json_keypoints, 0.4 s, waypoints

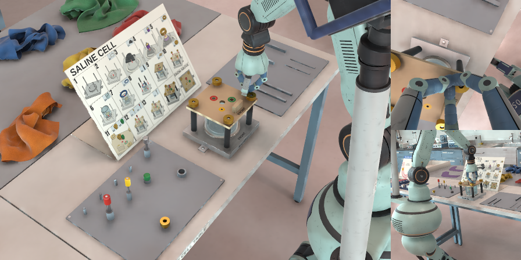R 375 -135 133, 2 -1 -100, -98 17 -2, 3, tips 0 -9 144, 6 -5 140, -9 -6 140. Base. Camera -181 870 1100, 43 -57 -70, -80 -59 -1
{"arm": {"points": [373.5, -133.7, 253.1, 386.6, -136.7, 133.3, 364.3, -132.7, 132.9], "thumb": [0.0, -9.0, 143.5], "index": [6.2, -4.5, 140.2], "middle": [-9.3, -6.4, 139.7]}, "base": [0.0, 0.0, 0.000]}

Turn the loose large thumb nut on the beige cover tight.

{"arm": {"points": [372.0, -132.9, 252.6, 383.7, -135.5, 132.8, 364.0, -132.1, 132.4], "thumb": [0.0, -9.0, 142.8], "index": [4.5, 2.9, 142.7], "middle": [-5.6, 3.6, 141.7]}}
